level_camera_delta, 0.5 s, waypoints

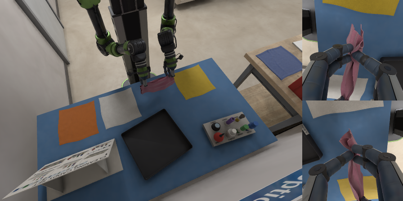R -66 746 520, 0 100 0, -30 0 95, 0, tips 0 -7 143, 12 7 145, -12 7 145. L 94 745 584, 0 100 0, 43 0 -90, 0, tips 0 8 144, 12 -7 145, -12 -8 146. Base. Camera 1738, -2 88 47, 100 3 0

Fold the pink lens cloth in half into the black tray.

R501500501499500501500t500502499i500498500m500497499 L501500502500500500500t500495498i500503499m500504498 B519461516
